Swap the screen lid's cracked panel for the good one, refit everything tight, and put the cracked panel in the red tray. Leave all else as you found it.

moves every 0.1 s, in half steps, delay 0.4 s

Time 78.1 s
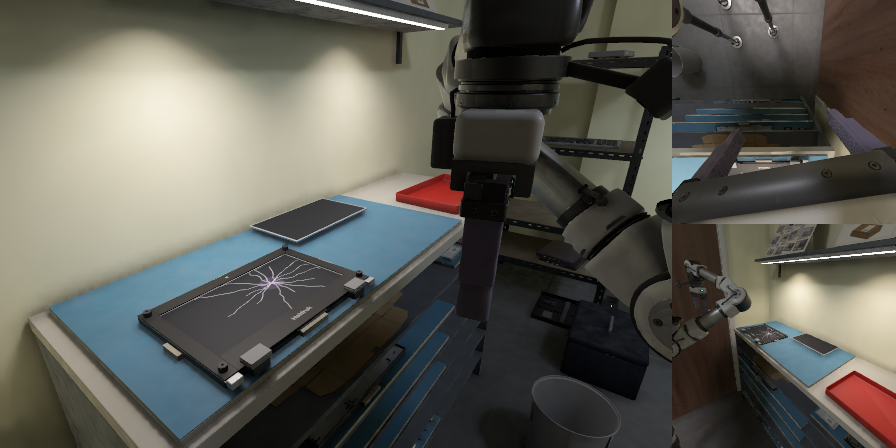C521 R529535318500600500458500409110e552511399

hold
R500494500
R500480500e500482500
R500464500e500464500
R500450500e500452500
R500446500e501452497
R500452500e499456498
R500460500e500458500
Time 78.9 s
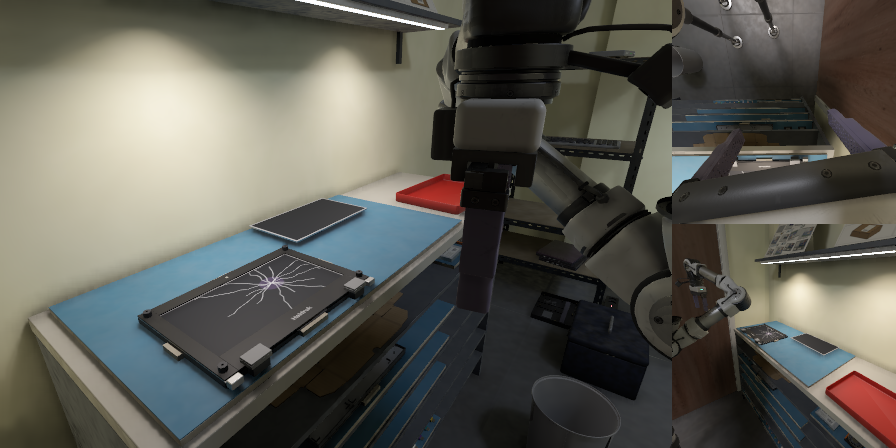C521 R529530318500600500458500409110e552507399

R500472500e500462504
hold
hold
hold
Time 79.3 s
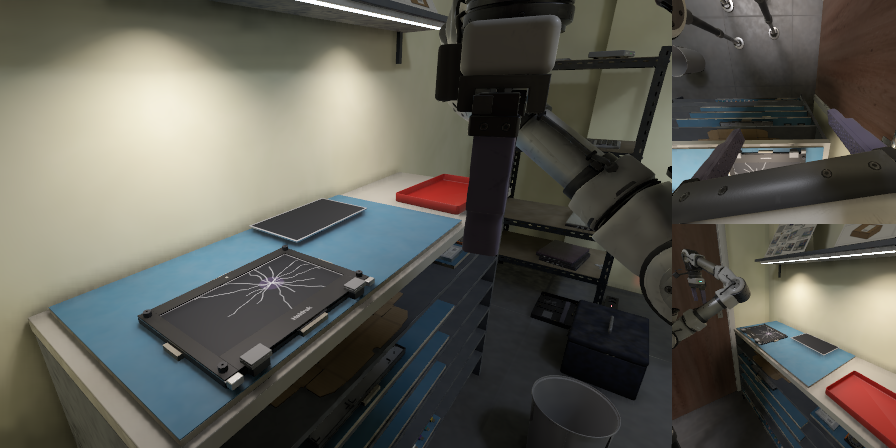C521 R529521318500600500458500409110e552498399

hold
hold
hold
B505500494
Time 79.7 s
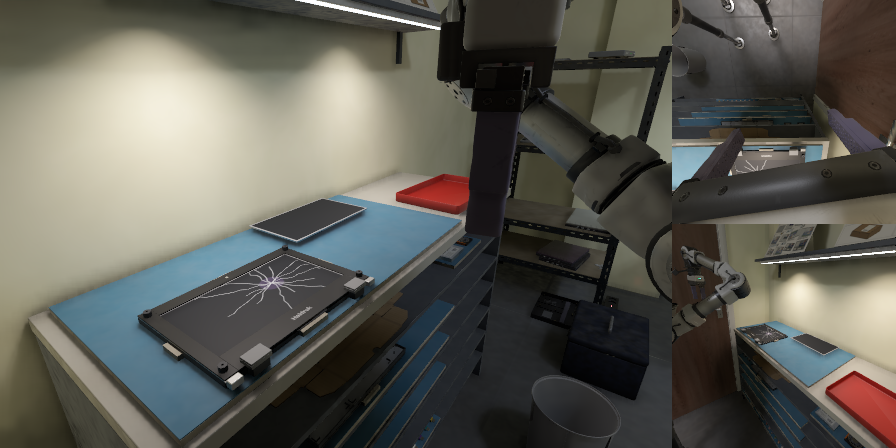C521 R529520318500600500458500409110e552495399

B518501480
B532501465
B538501459
B531501466
hold
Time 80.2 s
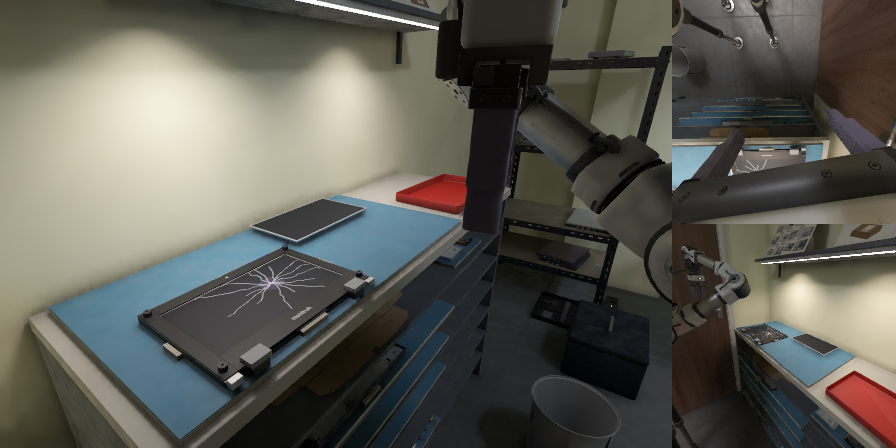C521 R526519323499600500455500411110e552495402

hold
hold
hold
hold
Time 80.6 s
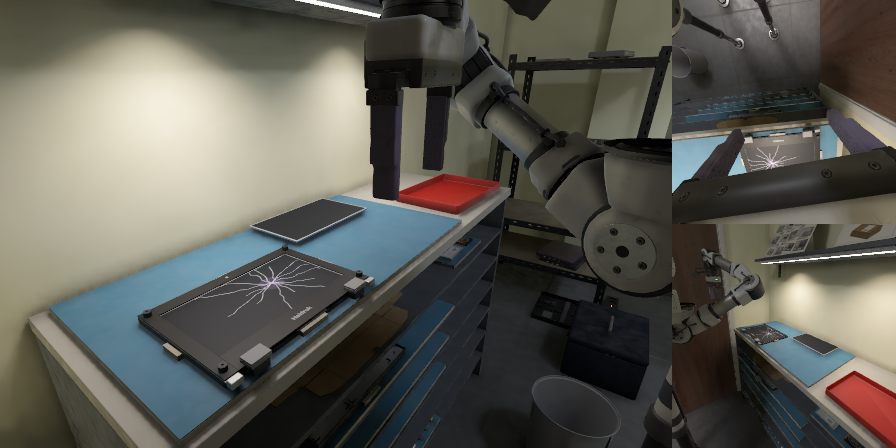C521 R517520338500600499448500414110e549495416

hold
hold
hold
R496502502501502502500
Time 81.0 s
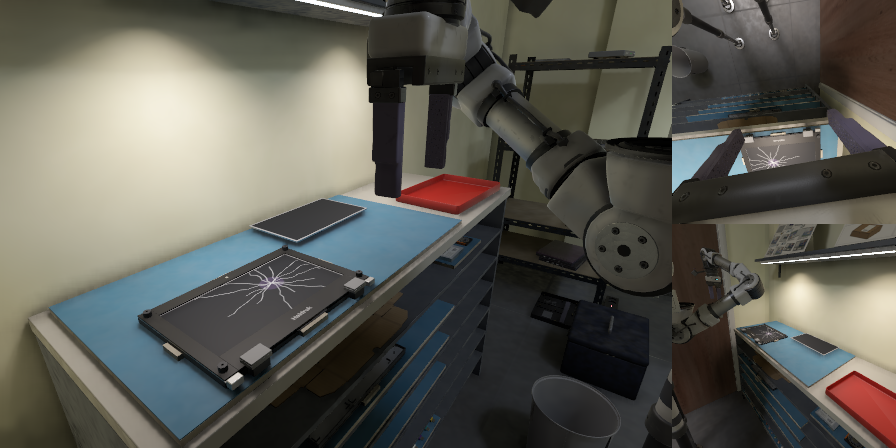C521 R518520337500600500449500414110e550495415

R485512510505516506500
R469526523514534513500
R449544540523556519500e523472493
R433556553533570526500e502478486
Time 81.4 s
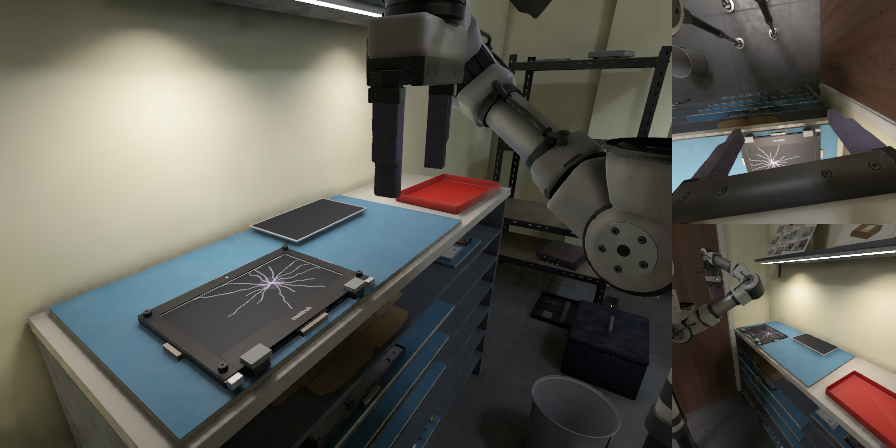C521 R518520337499600500448500415110e550495415

R427560560540580525500e475488477
R430560561541580524500e451502471
R436554555540574520500e450496463
R446548548535564516500e453492461
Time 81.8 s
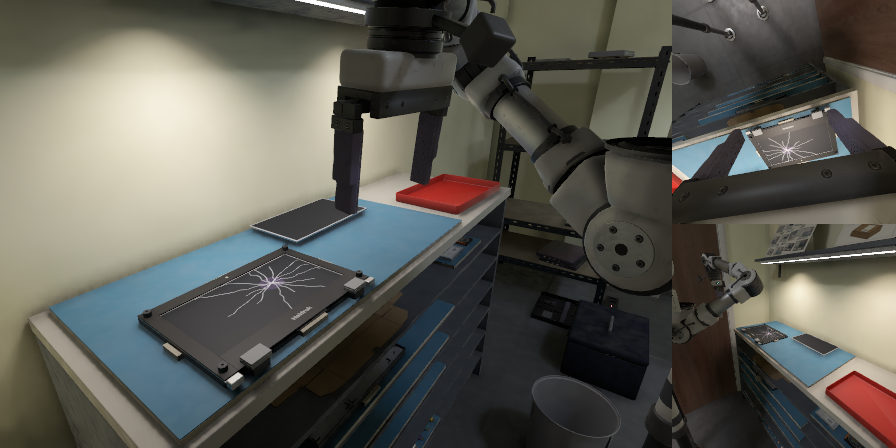C521 R508527344490598517422503438110e553491414

R460534536528550510500e460496466
R473524525522536507500e467502474
R483516515513522504500e478504484
R491510509508510503500
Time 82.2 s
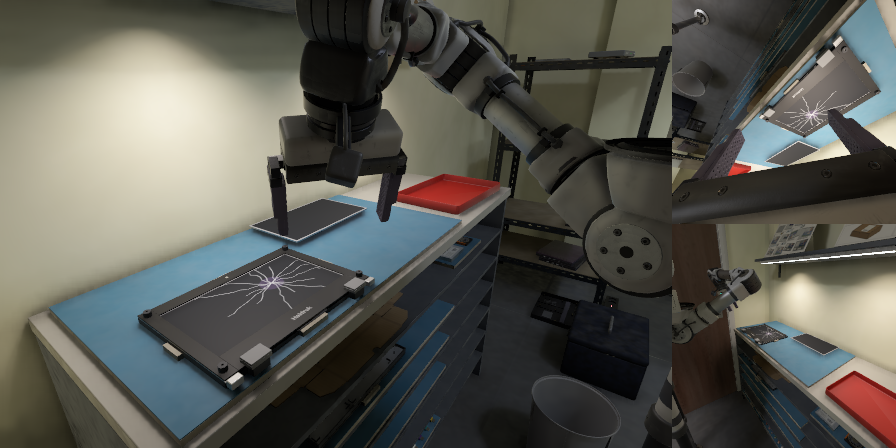C521 R494540356496587549400501490110e543490407

R496504505503504501500
hold
hold
hold
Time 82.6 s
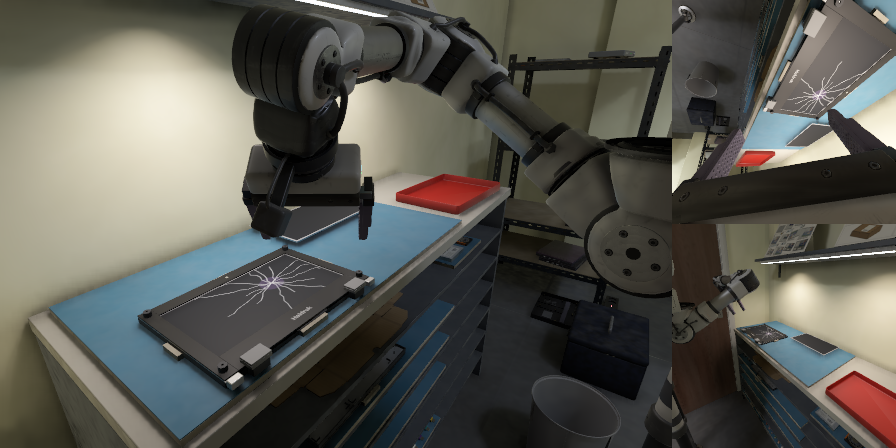C521 R491543359501582557400499504110e539490404

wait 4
R483524493488480499460
R462554488474458498460
R442590483457434491460
R431608479450420485460
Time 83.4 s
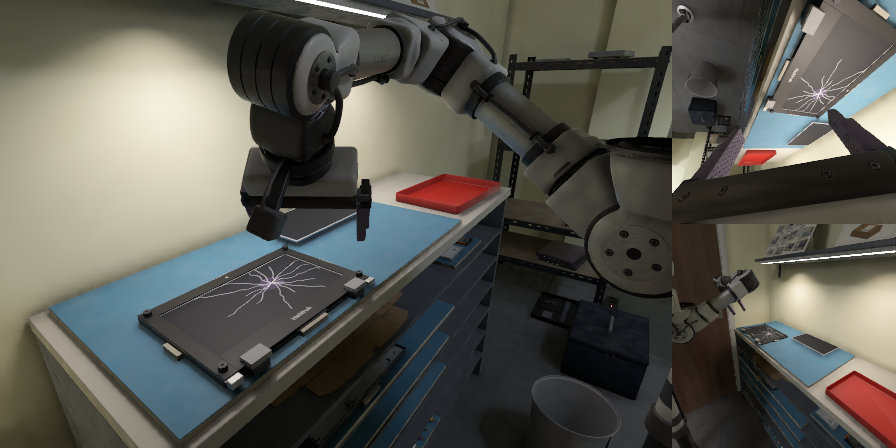C521 R491543359502582557400499505110e538490403

R429614476448414477460
R434608477453416475464
R450586481465432475500
R466564486477450481500
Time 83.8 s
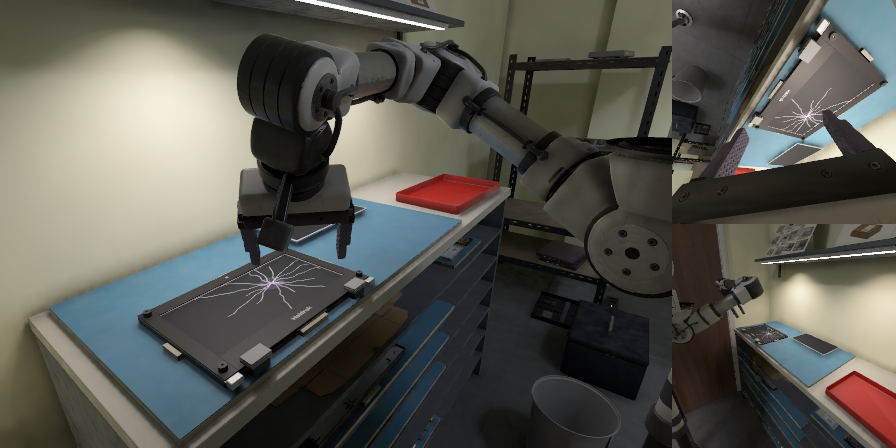C521 R483555357490592537404501472083e537507414

R480538492486470487500
R490522498495486494500
R497508499499496498500
R499502498
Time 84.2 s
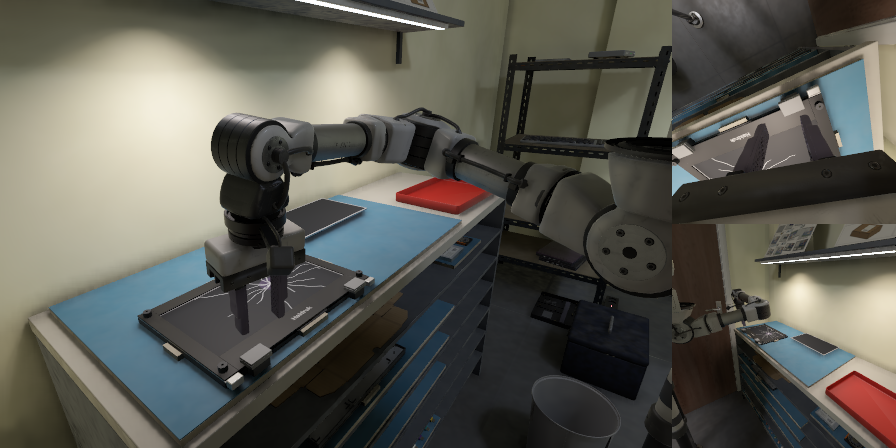C521 R471575353496600504431500427040e533528418

hold
hold
hold
R502516499500498500500
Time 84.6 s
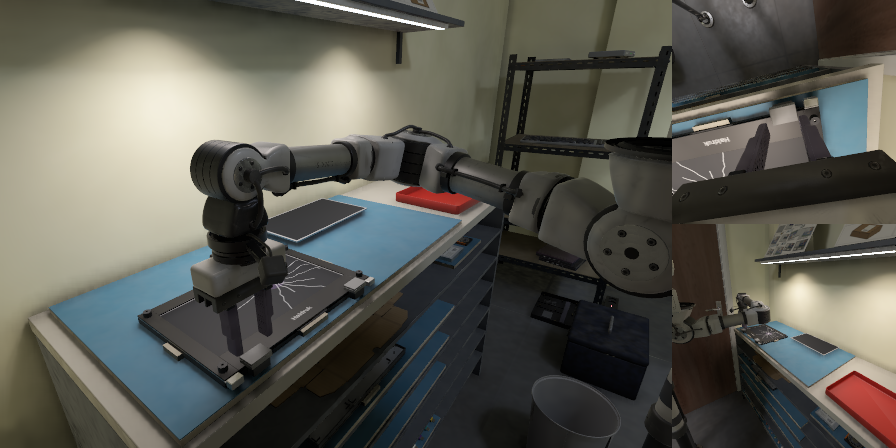C521 R469579352500600500439500421040e532531418

R503530496
R503532496
R502522499
hold
hold
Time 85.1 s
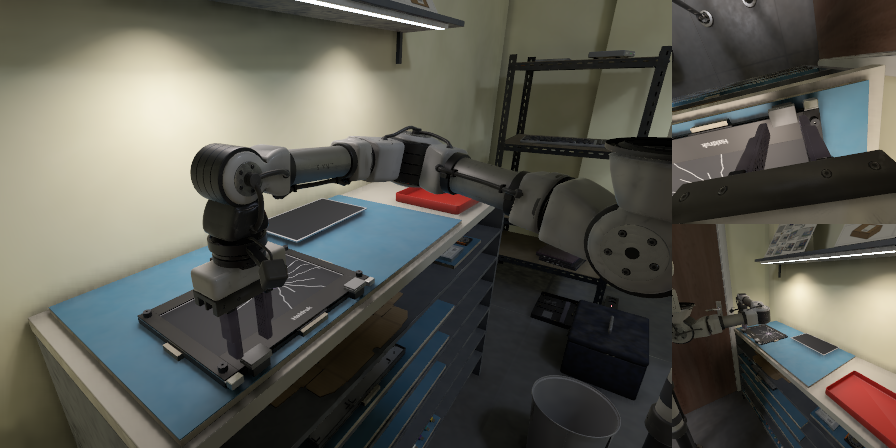C521 R469582352500600500439500420040e532532418

R500502500502500499460
hold
hold
hold
hold
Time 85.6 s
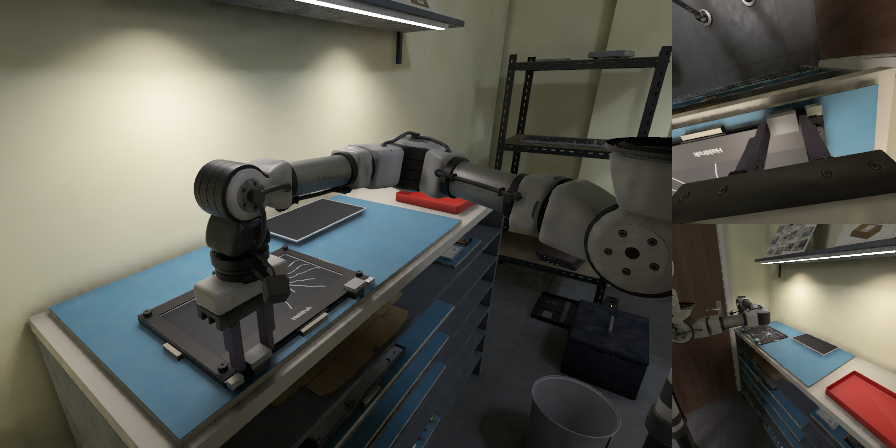C521 R469584352500600500439500420040e532533418

hold
R501502502499500498500
R501502502496500497500
R500502500495500494500
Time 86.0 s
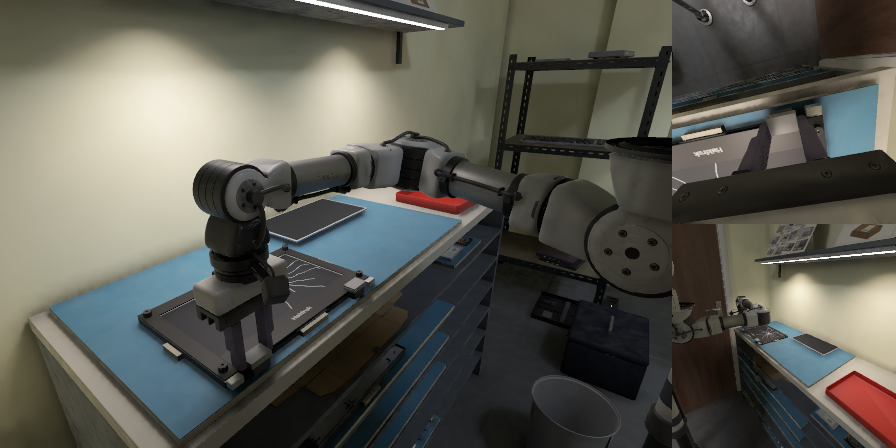C521 R469584352500600500439500420035e531533418

R500502500492500488500
R500500500490500485500
R501502502491500487500
R501502502492500488500
R498502501489500488500
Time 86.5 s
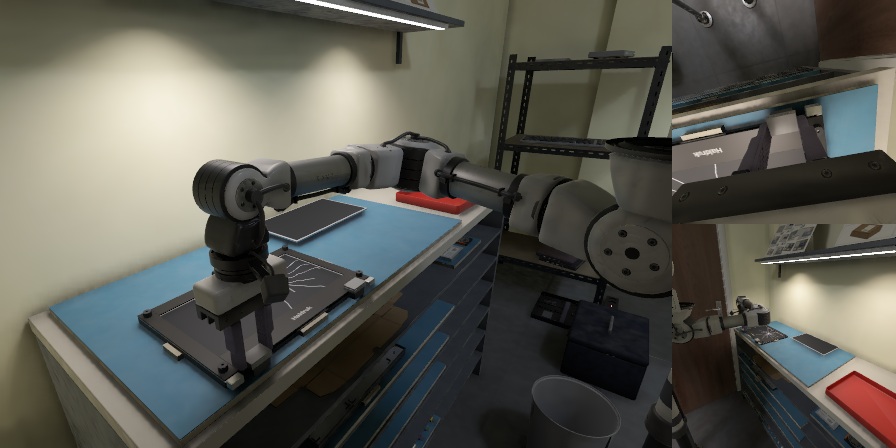C521 R469584352502600498439500420035e531534418

R498502501491500487500
R498500501
R501496502
R500494500500500500500
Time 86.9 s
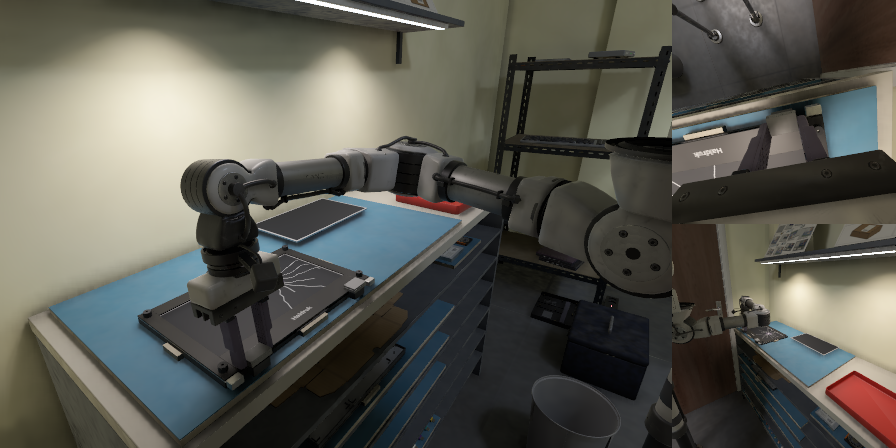C521 R469584352511599492440500420035e530537417

R500490500
hold
hold
hold
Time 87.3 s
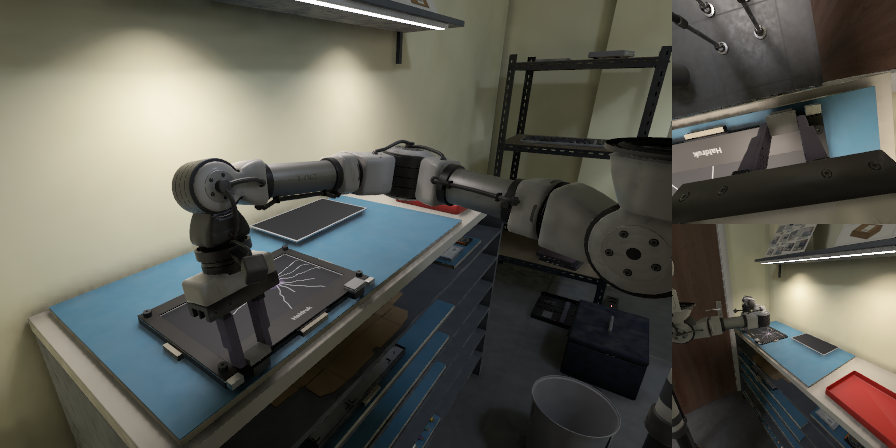C521 R469584352516598488440500420035e530537417

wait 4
R500502500
hold
hold
hold
R489484514
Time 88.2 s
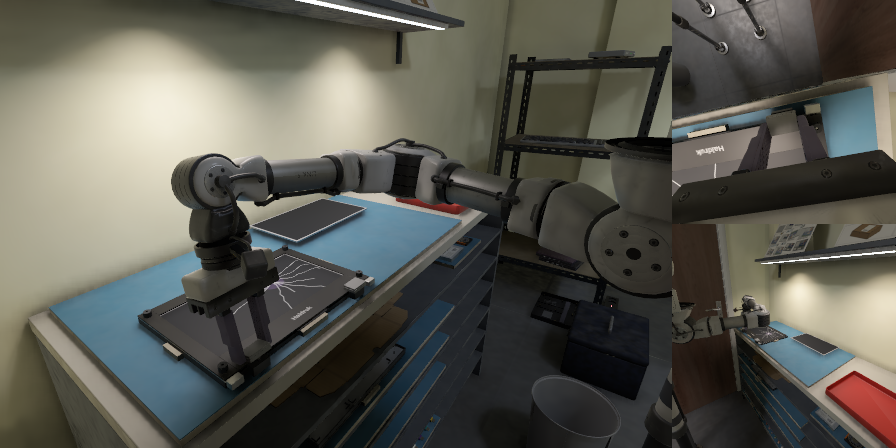C521 R469582352516598488440500420035e529537416

R476472532501500502500
R451474563503500505500
R431490589505500506500
R417500606506500508500
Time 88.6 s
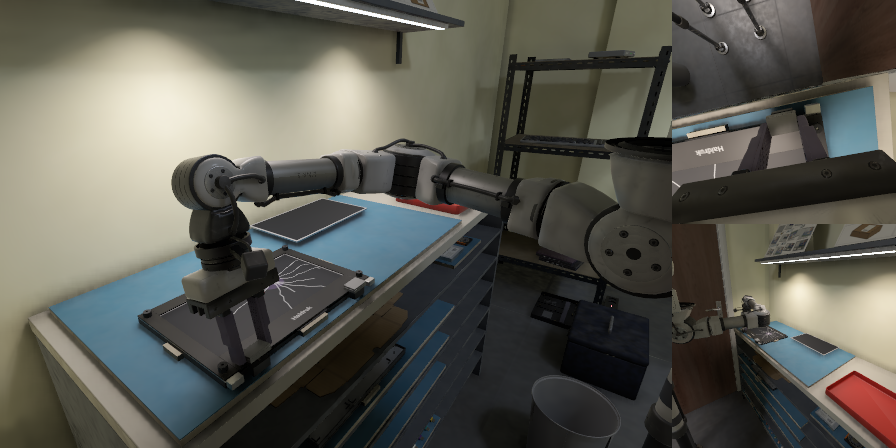C521 R468581354516598488440500420035e529536416

R416502608506500508500
R416500608507500510500
R417500610507500510500
R414502609507500510500
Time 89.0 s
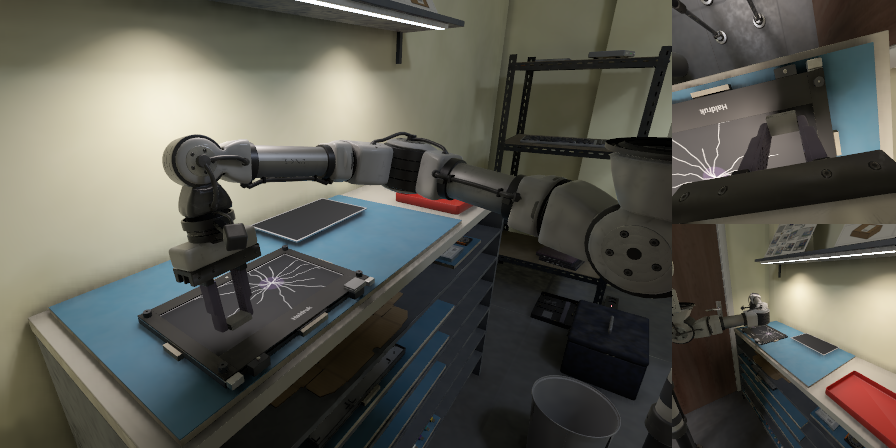C521 R454579371512599491440500420035e529534416

R416504608507500510500
R425514595506500508500
R441526578504500507500
R463538546503500505500
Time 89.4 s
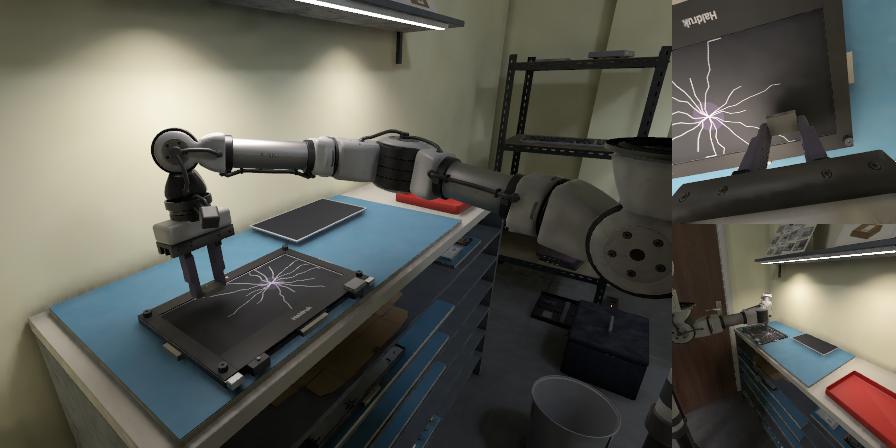C521 R439578391507600494440500420035e524532411

R483542520
R496534505
R498522501
hold
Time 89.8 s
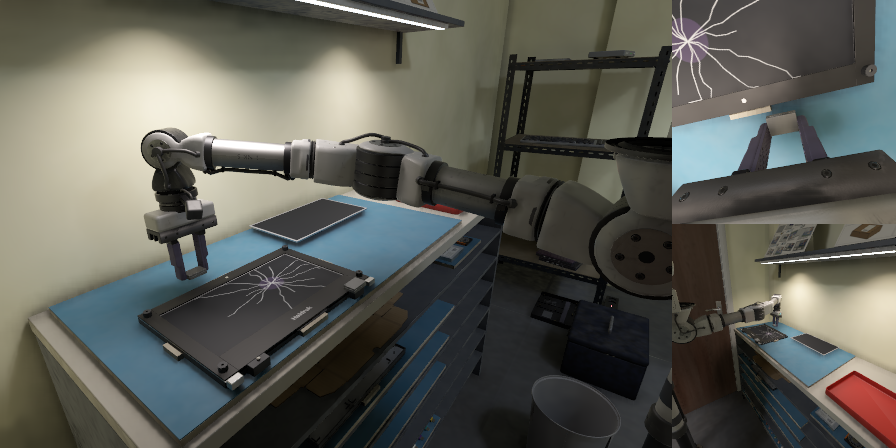C521 R428583406503600496439499420035e516534402

R499504498
hold
R499502498500500500500
hold
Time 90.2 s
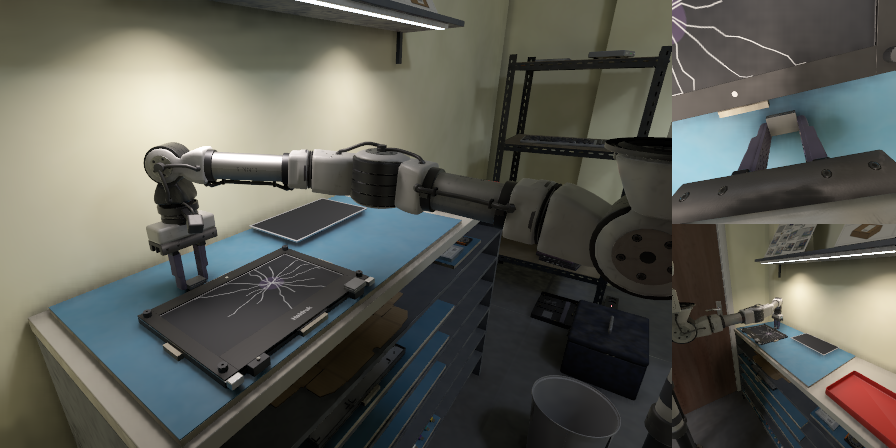C521 R427588407502600497439499420035e516536402

R500502500500500500510
R500502500500500500504
hold
hold
R500492500
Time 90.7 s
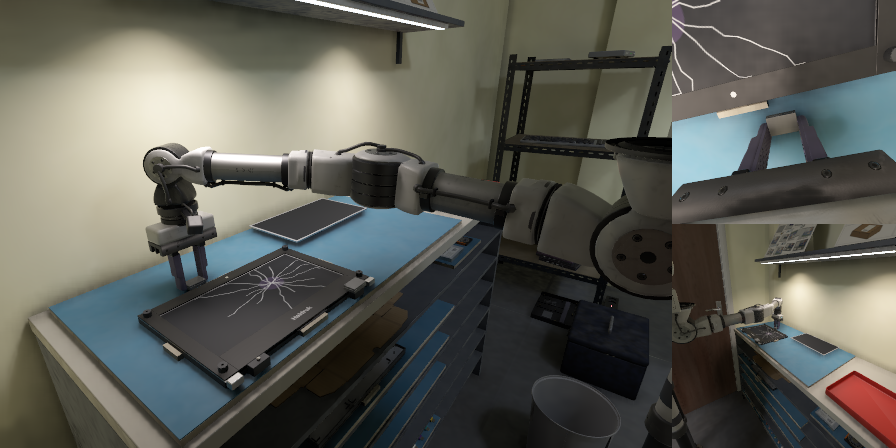C521 R427588407502600498439499420035e516536402

R502472499
R519456497
R549452495
R584466493
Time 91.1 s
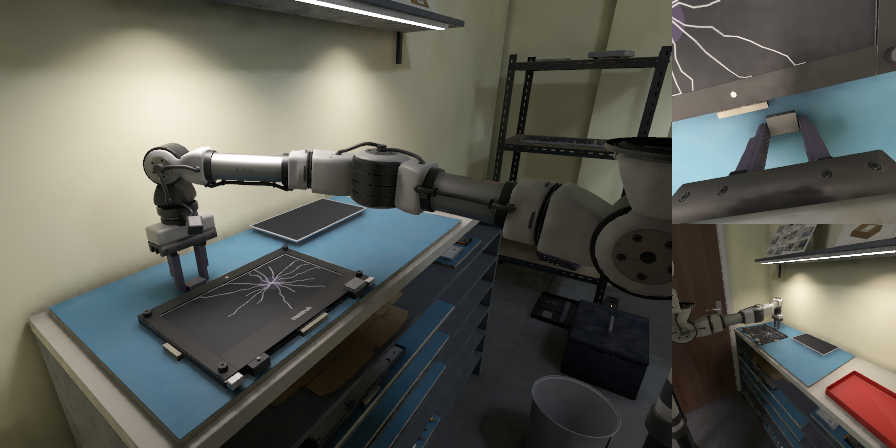C521 R427587407502600498439499420039e516536402

R612484490500500500500
R626496487
R630498485500500500500e613508579
R630500483500500500500
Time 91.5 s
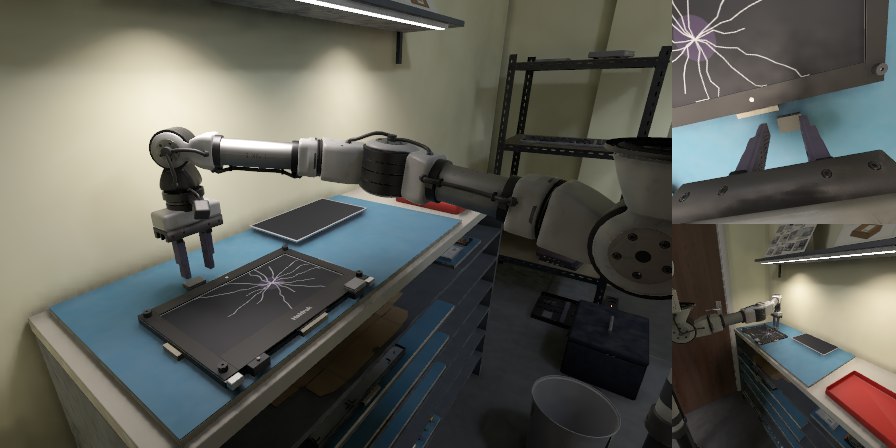C521 R439579405502600498439499420039e525532412

R630500483500500500500
R630502485
R630502485500500500500
R625502485
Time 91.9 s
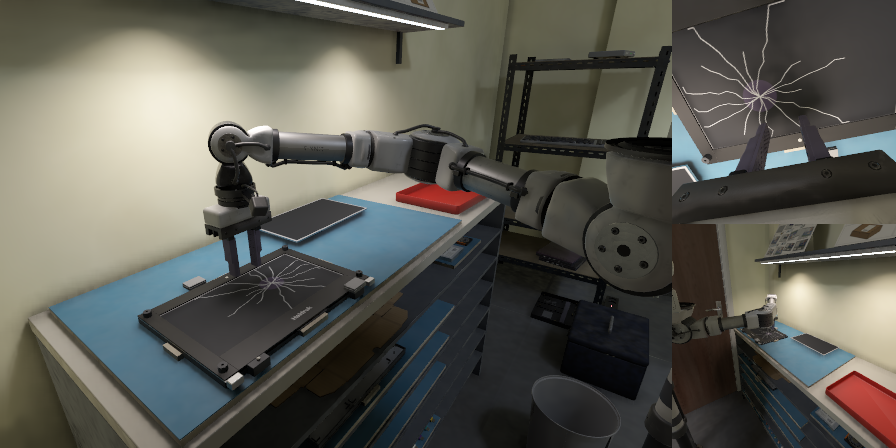C521 R464579402500600499440500420039e548532428

R616500485
R597500488
R572500492
R546502494
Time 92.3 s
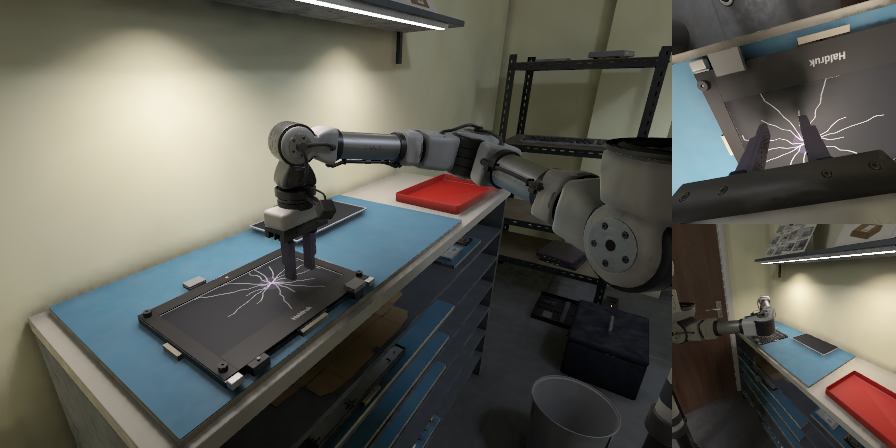C521 R487579400500600500440500420039e570533436

R525506496
R511506499502500499500
hold
R500500500500500500500
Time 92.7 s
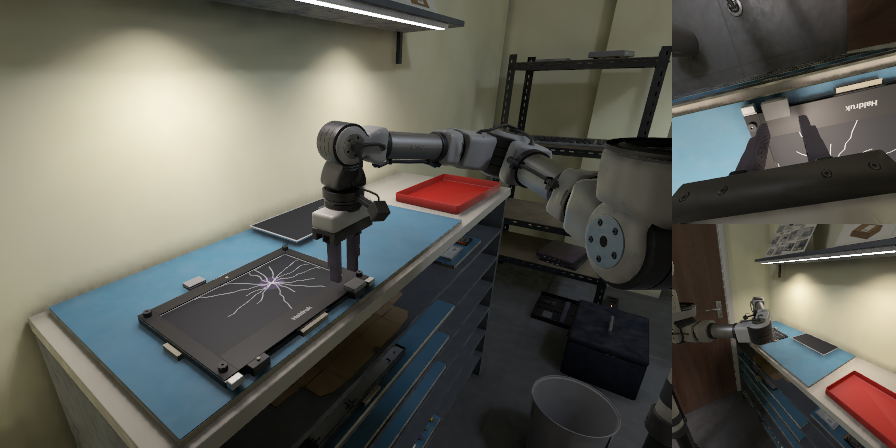C521 R503579398500600500440500420039e583534438

hold
hold
R500514500
R499528498
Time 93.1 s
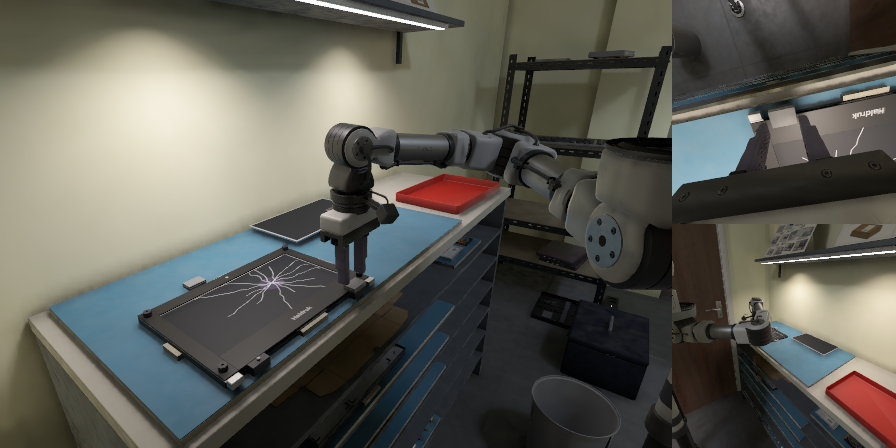C521 R504580398500600501440501420039e584534438

R499530498
R500518500
R500508500
hold
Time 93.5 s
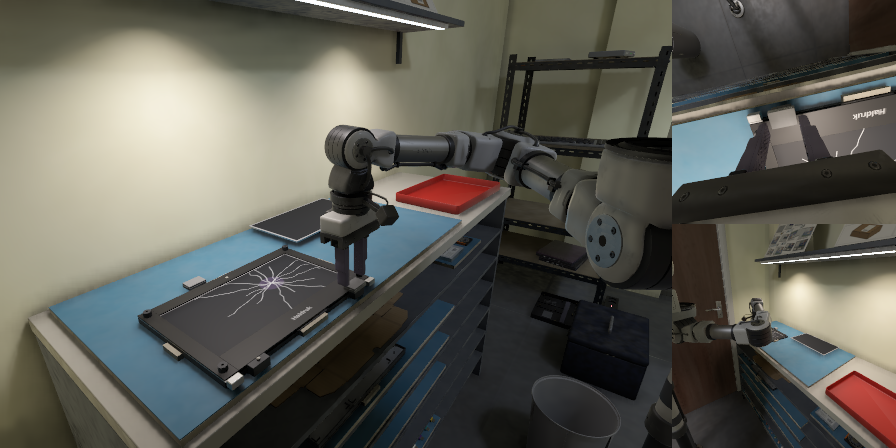C521 R504582398500600500440500420039e585535438

hold
R500504500499500498461
hold
hold
hold
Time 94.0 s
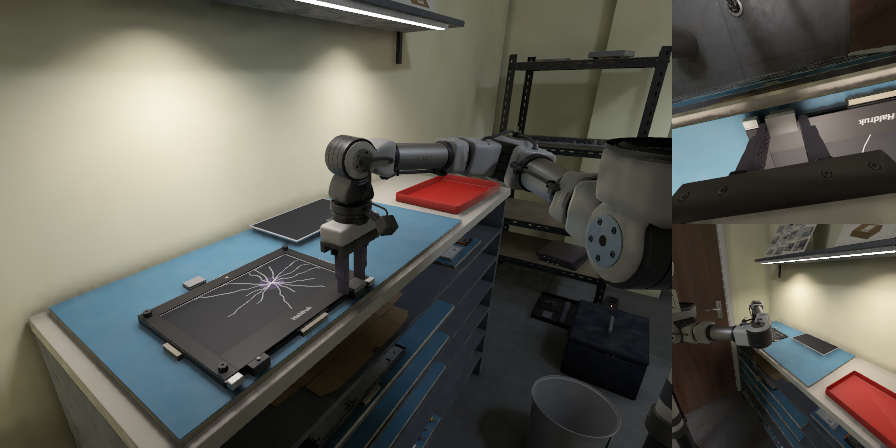C521 R504585398500600500440500420039e585536438

hold
R500504500
R500504500499500498500
R500504500497500495500
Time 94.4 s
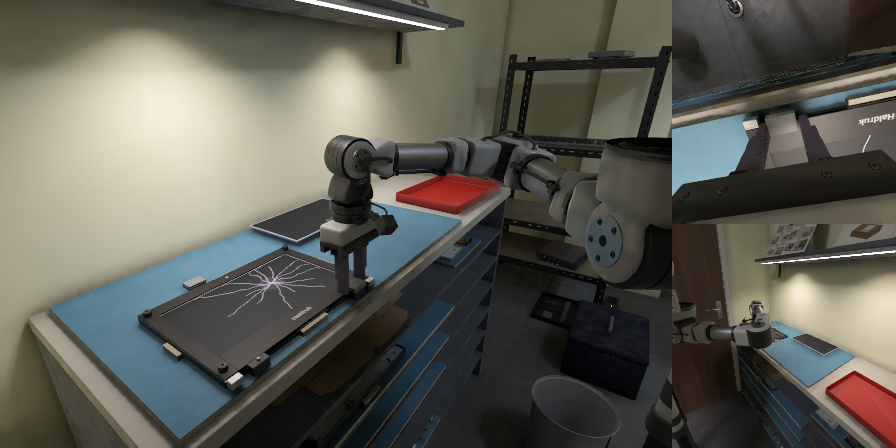C521 R504584398500600500439500420035e585537438

R500502500494500492500
R500502500492500488500
R500502500491500487500
R500504500491500487500e483494497
R500504500489500488500e485484497
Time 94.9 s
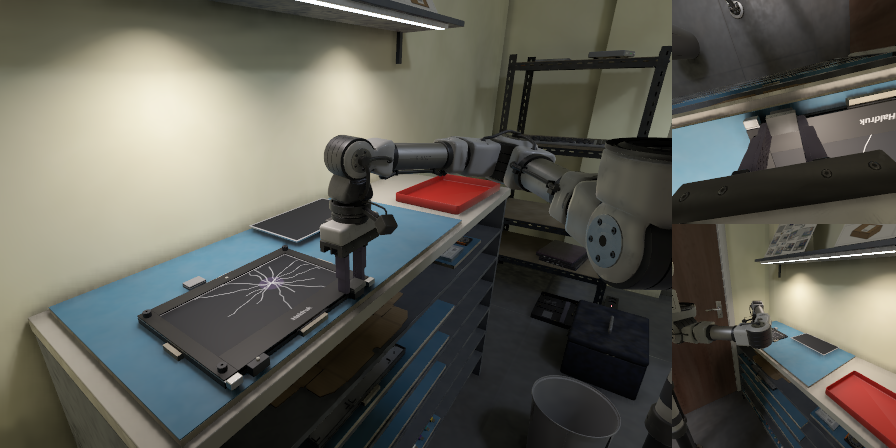C521 R504584398502600498439500420035e584537438

R500502500491500487500
R498502501493500490500e487482497
R498498501
R498496501499500498500
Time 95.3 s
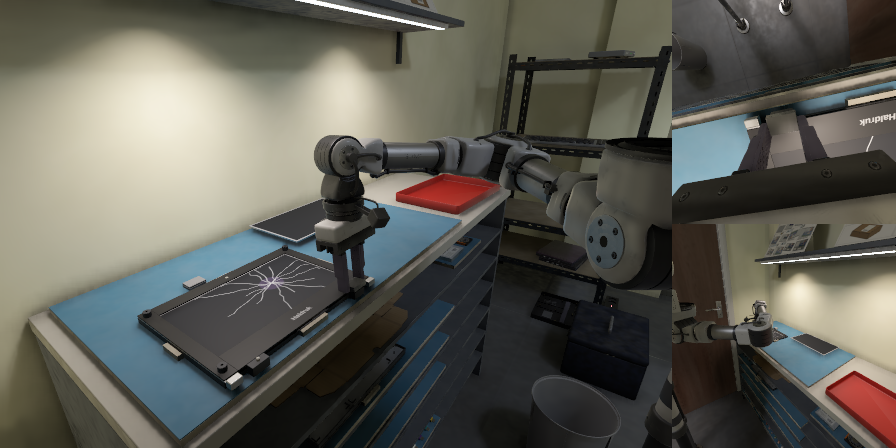C521 R504584398512599491439500420035e581535438

R500492500
R500492500
hold
hold
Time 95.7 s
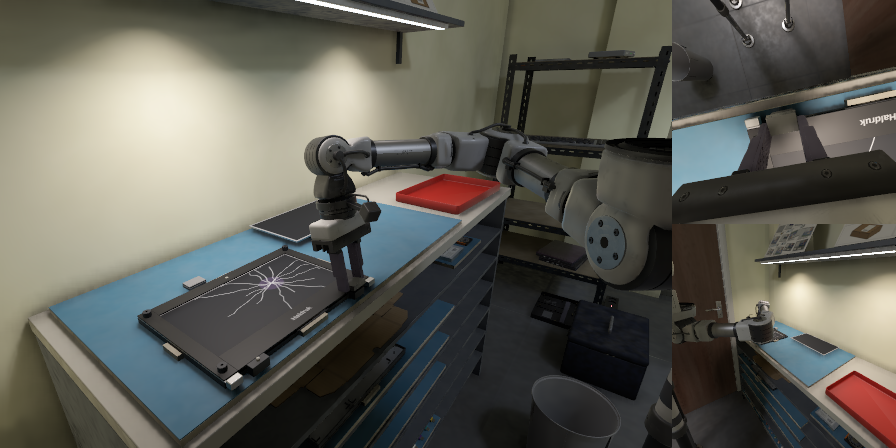C521 R504584398516598488439500420035e579533437

hold
R489484510
R474472524501500502500e490462494
R444476553503500505500e475454490
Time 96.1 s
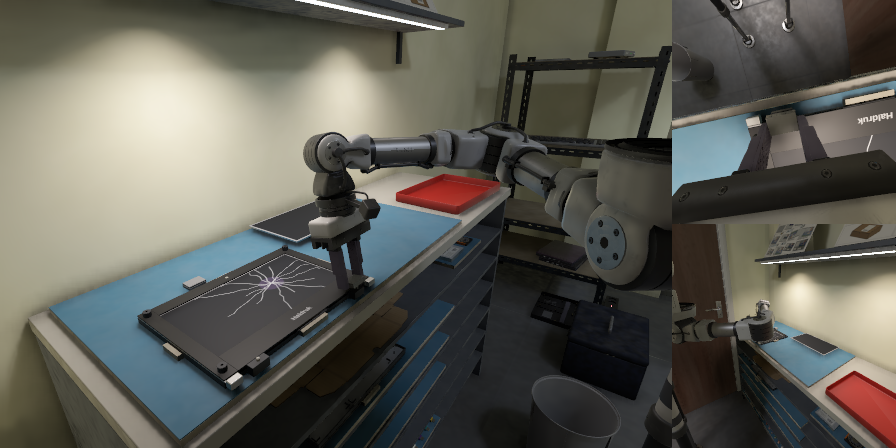C521 R504583398516598488439500420035e579532437

R420490577506500508500e459472490
R403500590506500508500
R400504594506500508500
R400502594507500510500
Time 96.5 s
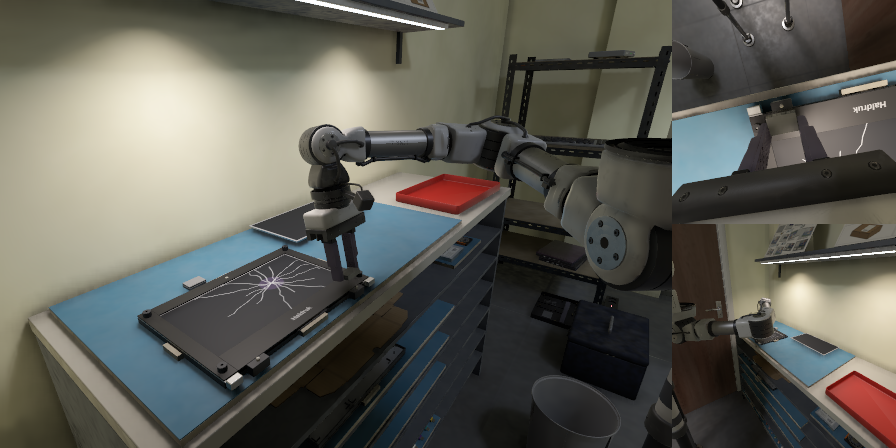C521 R498579403515598489440500420035e576527436

R402502593507500510500
R402502593507500510500
R403504590507500510500
R415516580507500510500
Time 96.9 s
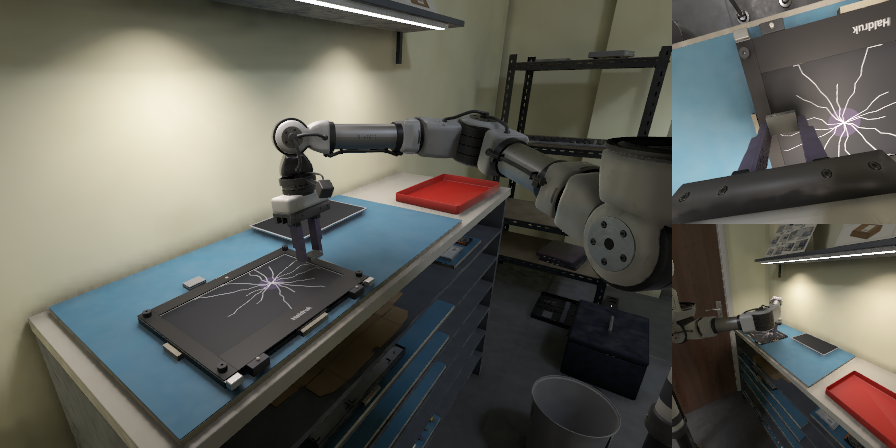C521 R479579421510599492439500420035e564527434

R432528564506500508500
R459538539
R481542516
R497536504
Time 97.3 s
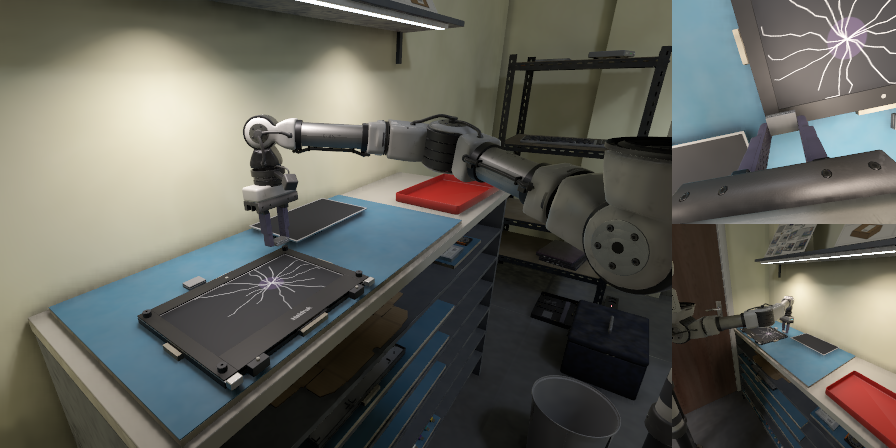C521 R458580440503600496439499420035e547529428

R501522502
hold
R500504500
hold
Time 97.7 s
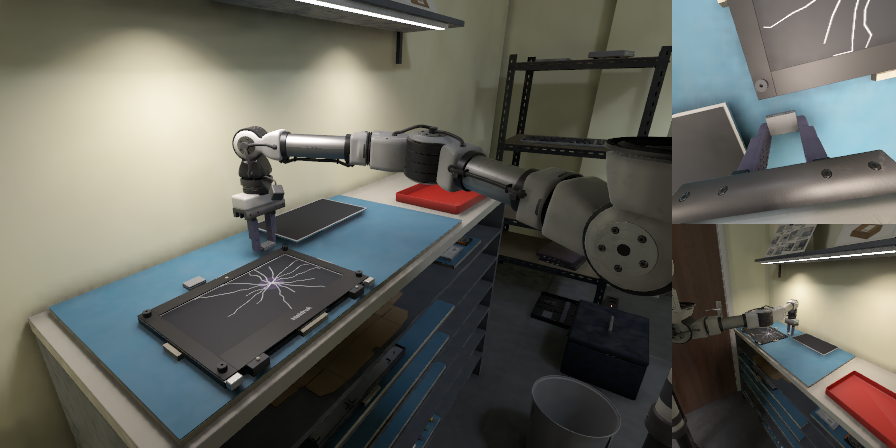C521 R455587444502600498440499420035e542533425

hold
R500502500500500500510
R500502500500500500504
R500492500
R500472500
R502456499500520500500
R503452496502552499500
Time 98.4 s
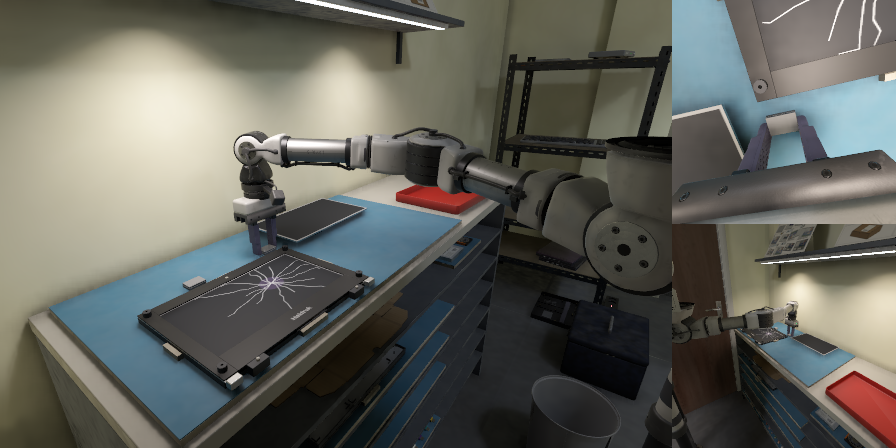C521 R455588444502600498439499420035e542533425

R507466496502584499500
R509484495501606497500
R512498496503616496500
R510502493504620498500
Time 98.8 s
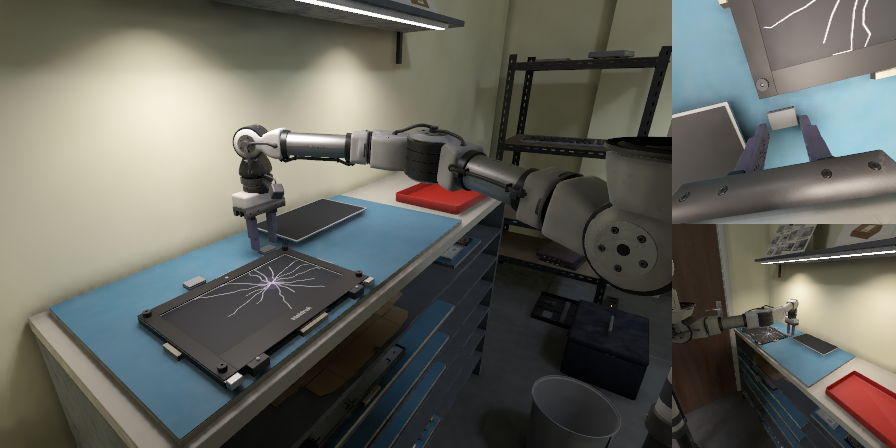C521 R455581444502600498428500431039e542529425

R510502493504620498500
R511500495502620499500
R511500495502620499500
R511500495502620499500
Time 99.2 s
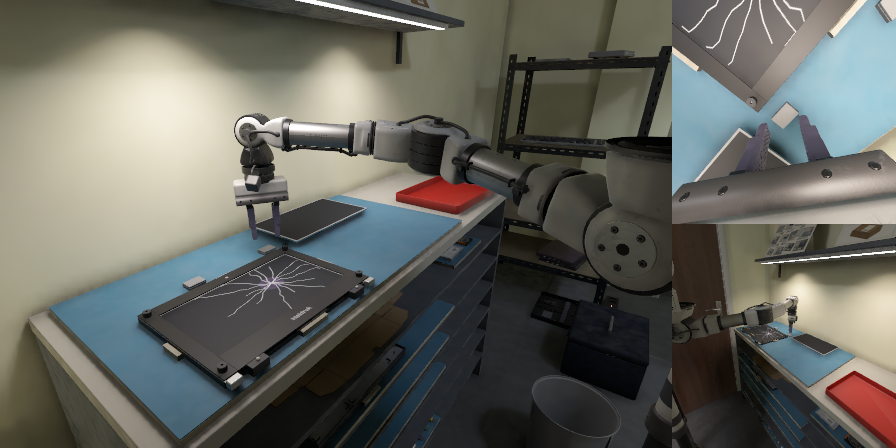C521 R457579443502600498400502490039e545527426

R511500495504620498500
R509500495504622498500
R510500493502622499500
R511500495502620499500
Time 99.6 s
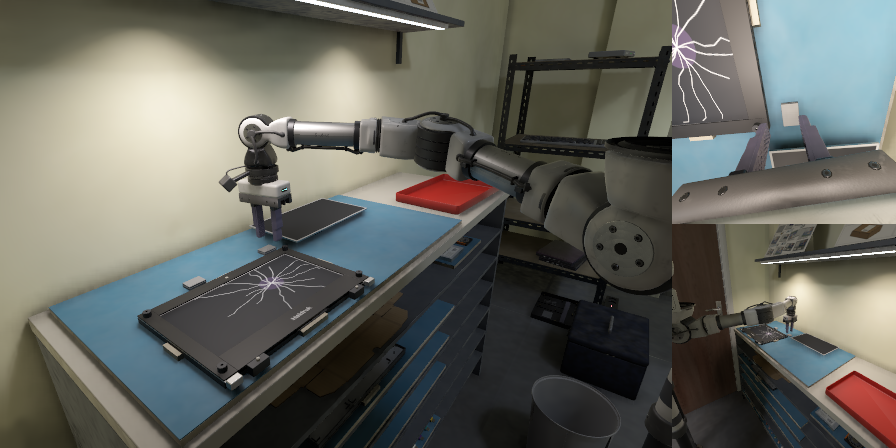C521 R459579442501600498426502568039e548525427

R512500496502620499500
R511500495502620499500
R511502495502620499500
R511500495502620499500
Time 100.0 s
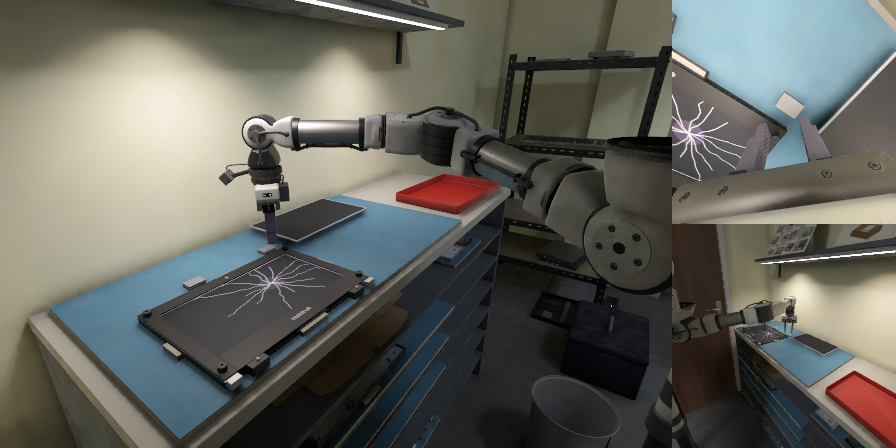C521 R461579440501600499512501599039e551523428

R511500495502620499500
R511500495502620499500e509472495
R508500494500620500500
R511500495500620500500
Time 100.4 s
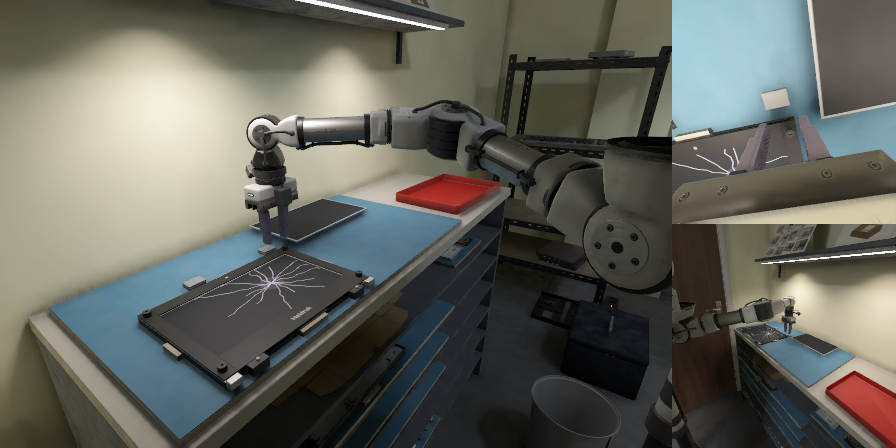C521 R463579440501600499575500566039e553520428

R511500495502616499500
R511500495502610499500
R507500496500592500500
R506500499500570500500
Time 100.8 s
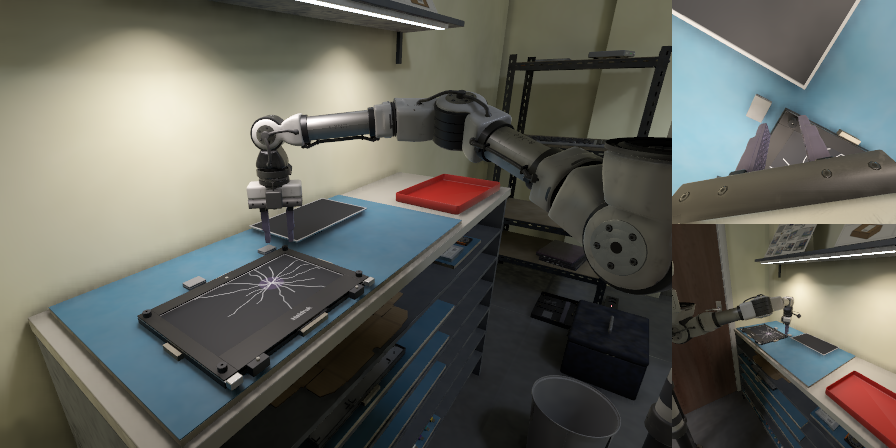C521 R465579438500600499597500477039e555514428

R504500498500546500500
R502500499500528500500
R502500499500514500500
hold
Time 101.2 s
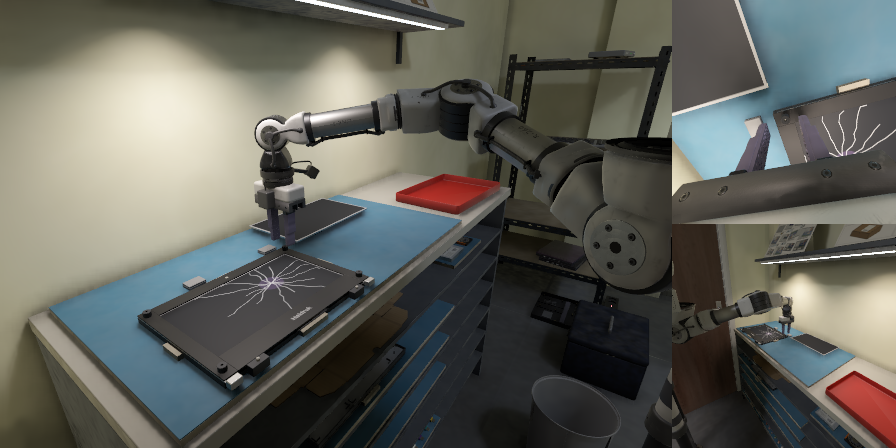C521 R467579437500600500567500426039e557510427

hold
hold
R498512501500510500482
R499522503500520500500
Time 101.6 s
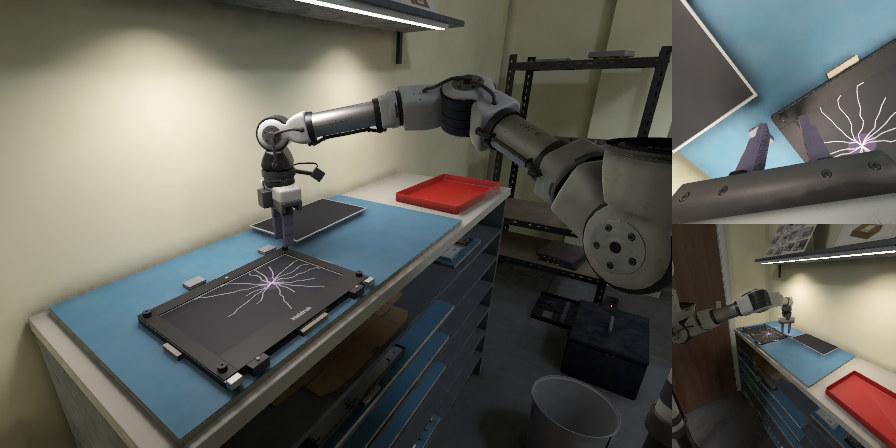C521 R467579437500600500553500415039e557509426

R499524503500516500500
R500516500
hold
R500504500
